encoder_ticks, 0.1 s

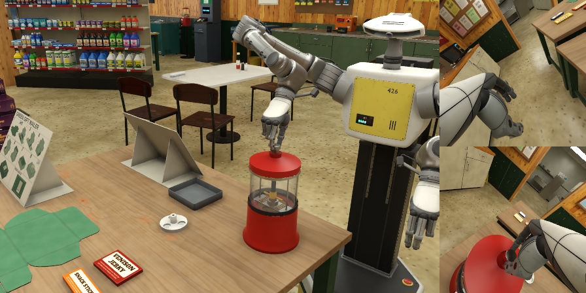R joints 116 68 -104 112 -100 59 -109, 589 -166 351, -1 -2 -100, 100 3 -1, 14, tips 15 29 134, 16 71 135, 7 49 68, -11 46 60. L joints 42 63 -47 130 37 -89 77, 600 273 204, 0 0 -100, -98 -17 0, 56, tips 13 -15 134, 26 -87 135, 7 -87 135, -11 -43 72. Torso joints 682. Base. Camera 1569 410 794, -72 -59 -37, -64 77 0
3365,2818,868,3319,913,2722,804,14,15,29,134,16,71,135,7,49,68,-11,46,60,2526,2762,1511,3523,2473,1041,2924,56,13,-15,134,26,-87,135,7,-87,135,-11,-43,72,682,0,0,2048

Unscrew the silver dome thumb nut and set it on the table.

3305,2881,894,3298,1020,2577,451,0,15,45,130,18,56,130,7,49,68,-11,45,61,2526,2762,1511,3523,2472,1041,2924,56,13,-15,134,26,-86,135,7,-87,135,-11,-44,71,682,0,0,2048
